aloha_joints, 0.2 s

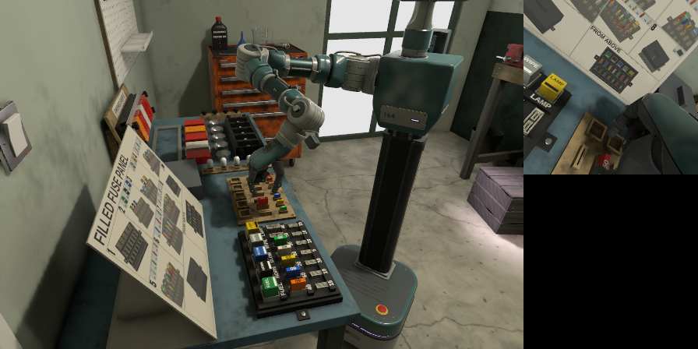R joints 102 49 -109 117 57 -91 111, 530 -193 85, 1 -1 -100, 76 -65 2, 23, tips 15 21 124, 16 73 125, 6 44 74, -10 41 66, -21 39 59. Torso joints 642. Camera 1115 226 556, -70 -51 -51, -59 81 0
[1.785, 0.860, -1.903, 2.048, 0.988, -1.582, 1.939, 0.24, 0.015, 0.021, 0.124, 0.016, 0.073, 0.125, 0.006, 0.044, 0.074, -0.010, 0.041, 0.066, -0.021, 0.039, 0.059, 0.642]

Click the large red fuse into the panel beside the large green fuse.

[1.768, 0.918, -1.918, 2.094, 0.951, -1.572, 1.940, 0.24, 0.015, 0.021, 0.124, 0.015, 0.073, 0.125, 0.006, 0.044, 0.074, -0.010, 0.041, 0.065, -0.021, 0.039, 0.060, 0.642]
